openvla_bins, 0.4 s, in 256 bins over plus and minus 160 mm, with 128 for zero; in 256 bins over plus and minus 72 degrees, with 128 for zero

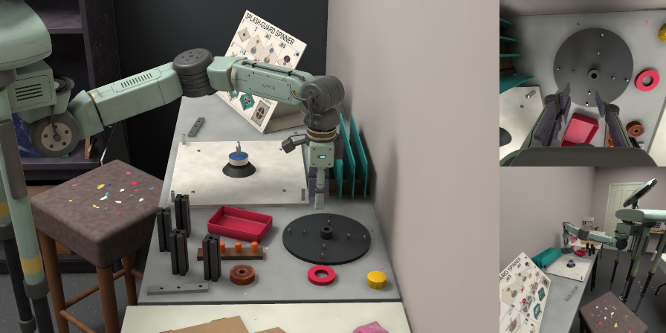R 156 66 1608, 1 88 47, -4 47 -88, 43. Base. Camera 908, -2 -88 -47

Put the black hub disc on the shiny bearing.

140 158 124 128 130 129 90 128 128 128
